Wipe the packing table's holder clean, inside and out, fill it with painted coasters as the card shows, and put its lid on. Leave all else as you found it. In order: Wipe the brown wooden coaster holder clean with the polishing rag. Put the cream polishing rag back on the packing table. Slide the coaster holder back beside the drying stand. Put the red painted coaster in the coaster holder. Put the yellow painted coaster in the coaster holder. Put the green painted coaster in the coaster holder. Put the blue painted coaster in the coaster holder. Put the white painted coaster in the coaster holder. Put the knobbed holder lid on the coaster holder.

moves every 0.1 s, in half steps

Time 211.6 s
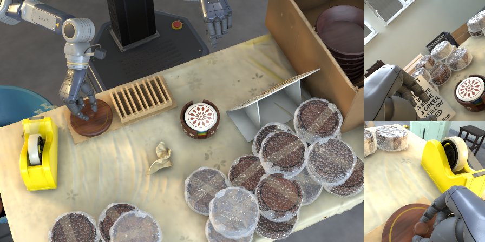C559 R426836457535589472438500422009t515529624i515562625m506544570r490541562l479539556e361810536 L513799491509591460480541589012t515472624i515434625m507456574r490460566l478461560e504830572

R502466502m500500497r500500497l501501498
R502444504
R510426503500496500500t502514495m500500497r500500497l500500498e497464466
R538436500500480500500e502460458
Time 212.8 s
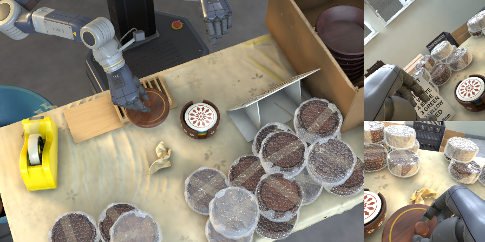C559 R470821454544589507514501401009t515530624i515563626m506545562r490542556l478541551e374797512 L513799491509591460480541589012t515472624i515434625m507456574r490460566l478461560e504830572

R605502492500446498500e563484452
R605502492498446500500e575486453
R607504492498446500500e586488456
R607504492498446498500e598488459
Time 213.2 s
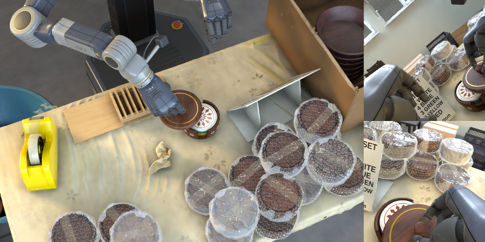C559 R493822453538589524552501415009t515530624i515563626m506545562r490542556l478541551e390793501 L513799491509591460480541589012t515472624i515434625m507456574r490460566l478461560e504830572

R599504493498450498500
R561502496498470500500
R522500500500490500500
R500498502
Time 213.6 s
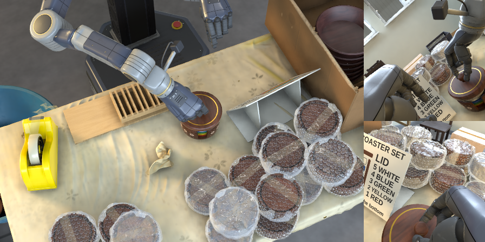C559 R504822452533589531568500426009t515530624i515563626m506545562r490542556l478541551e404792497 L513799491509591460480541589012t515472624i515434625m507456574r490460566l478461560e504830572

hold
hold
hold
R500500502
R500500502
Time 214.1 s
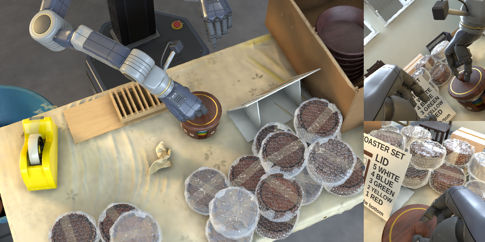C559 R504822452534589531567500426009t515530624i515563626m506545562r490542556l478541551e404792497 L513799491509591460480541589012t515472624i515434625m507456574r490460566l478461560e504830572

hold
hold
R504514502
R504528502
